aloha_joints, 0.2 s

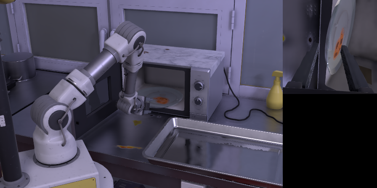R joints 75 54 24 119 -7 -53 70, 409 -476 862, 64 -65 -41, 29 -29 91, 44. Torso joints 273. Camera -1095 114 1611, 86 -32 -39, -36 -93 -3
[1.308, 0.947, 0.418, 2.077, -0.116, -0.928, 1.227, 0.54, 0.273]

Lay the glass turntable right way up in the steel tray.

[1.308, 1.029, 0.414, 2.047, -0.179, -1.076, 1.226, 0.54, 0.273]
